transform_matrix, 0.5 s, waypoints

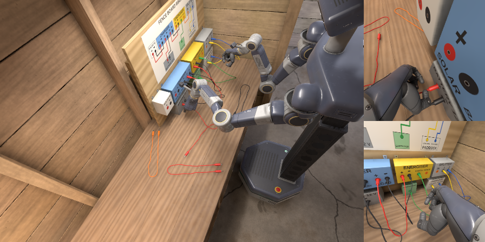R 504 -180 238, 30 32 -90, 73 -68 1, 11, tips 17 29 107, 17 65 108, 6 43 74, -10 40 66, -21 39 59. L 681 85 68, 45 -43 -78, -3 -88 47, 9, tips 18 -31 106, 17 -66 108, 7 -44 65, -10 -41 57, -22 -41 51. Base. Camera 202 775 1047, 37 -46 -81, -89 -43 -16
right matrix: 0.610 0.733 0.300 0.504 0.661 -0.680 0.317 -0.180 0.436 0.005 -0.900 0.238; gripper: 0.011; thumb: 0.017 0.029 0.107; index: 0.017 0.065 0.108; middle: 0.006 0.043 0.074; ring: -0.010 0.040 0.066; little: -0.021 0.039 0.059
left matrix: 0.892 -0.026 0.452 0.681 0.191 -0.884 -0.427 0.085 0.411 0.467 -0.783 0.068; gripper: 0.009; thumb: 0.018 -0.031 0.106; index: 0.017 -0.066 0.108; middle: 0.007 -0.044 0.065; ring: -0.010 -0.041 0.057; little: -0.022 -0.041 0.051
base: 0.000 0.000 0.000

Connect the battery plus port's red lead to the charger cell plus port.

right matrix: 0.235 0.965 0.116 0.531 0.868 -0.263 0.422 -0.077 0.437 0.002 -0.899 0.239; index: 0.018 0.065 0.108; middle: 0.006 0.044 0.074; little: -0.022 0.039 0.059
left matrix: 0.889 -0.206 0.410 0.593 -0.117 -0.966 -0.232 0.161 0.443 0.158 -0.882 0.102; gripper: 0.010; thumb: 0.018 -0.029 0.106; index: 0.017 -0.065 0.108; middle: 0.007 -0.044 0.073; ring: -0.010 -0.041 0.064; little: -0.021 -0.039 0.059
